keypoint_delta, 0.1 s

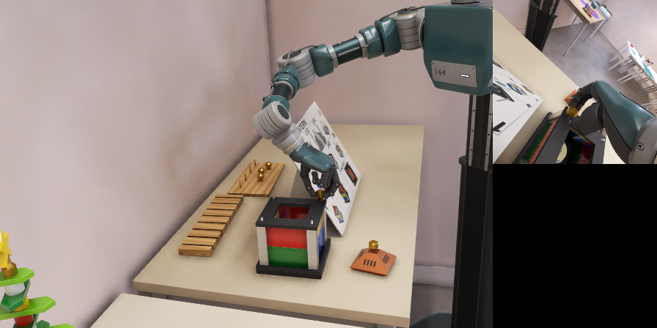R 135 552 1181, 0 100 0, 98 0 -18, 17, tips 14 31 123, 24 63 125, 6 63 124, -10 40 59, -21 39 54. Base. Camera 714, -3 36 93, 100 9 0

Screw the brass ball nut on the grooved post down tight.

R500500502520501505482500491t504520494i498490497m500490496r500501498l500501498 B500500500
